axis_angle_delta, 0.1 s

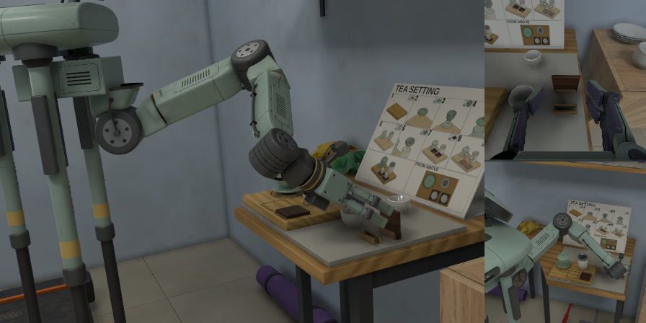R 760 -286 78, 75 30 -59, 38 -93 1, 74. Base. Camera 533 -1288 426, -2 97 -22, 100 0 -9

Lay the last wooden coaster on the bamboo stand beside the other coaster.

position: 0.0 -0.1 0.0; rotation: 0.62 0.34 -0.71 0.6
